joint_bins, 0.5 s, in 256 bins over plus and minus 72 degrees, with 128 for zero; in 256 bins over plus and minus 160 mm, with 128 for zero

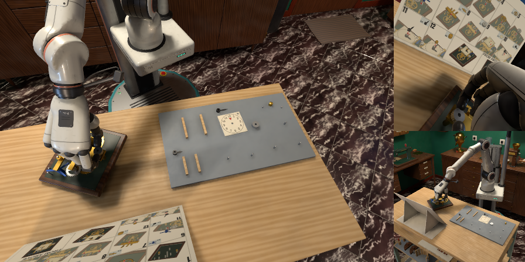R joints 44 10 114 8 22 -26, 514 -383 64, 0 -1 -100, 81 -59 0, 8, tips 21 44 155, 28 84 157, 9 63 102, -14 59 90, -31 58 82. Torso joints 391. Base. Camera 870 -300 661, -38 30 -87, 55 83 5

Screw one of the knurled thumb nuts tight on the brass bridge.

128 128 128 128 128 128 28 127 120 129 127 136 129 128 128 128 128 128 128 128 128 128 128 128 128 128
